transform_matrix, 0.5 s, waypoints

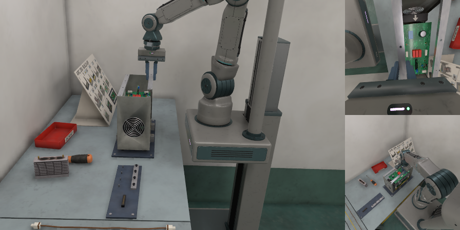R 338 -41 283, 0 0 -100, 100 0 0, 18. Base. Camera 320 1250 639, -6 -92 -38, -100 4 6
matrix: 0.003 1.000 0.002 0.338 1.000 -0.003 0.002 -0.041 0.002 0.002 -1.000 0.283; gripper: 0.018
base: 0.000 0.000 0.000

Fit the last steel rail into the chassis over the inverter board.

matrix: 0.004 1.000 0.001 0.340 1.000 -0.004 0.005 -0.037 0.005 0.001 -1.000 0.273; gripper: 0.013
